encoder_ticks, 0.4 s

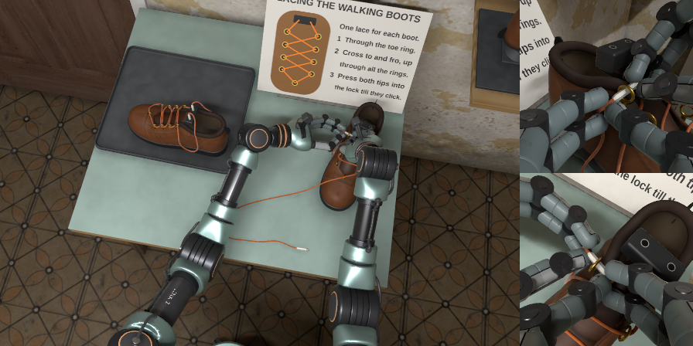R joints 67 -21 51 -2 -83 58, 767 18 895, 54 27 -80, 67 -71 22, 0, tips 0 -5 145, 12 7 147, -12 3 145. L joints 51 1 60 61 -64 37, 778 60 876, 56 -78 -27, -79 -60 9, 0, tips 0 7 145, 12 -7 147, -12 -6 146. Torso joints 491. Base. Camera 136 6 2144, 33 14 -93, 42 -91 1
2815,1811,2634,2027,1104,2714,0,0,-5,145,12,7,147,-12,3,145,2624,2055,2727,2742,1315,2472,0,0,7,145,12,-7,147,-12,-6,146,491,0,0,2048

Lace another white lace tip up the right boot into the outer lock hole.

2799,1809,2664,2015,1095,2711,0,0,-1,144,12,3,145,-12,2,145,2627,2061,2718,2751,1316,2464,6,0,13,146,12,-11,147,-12,-10,147,491,0,0,2048
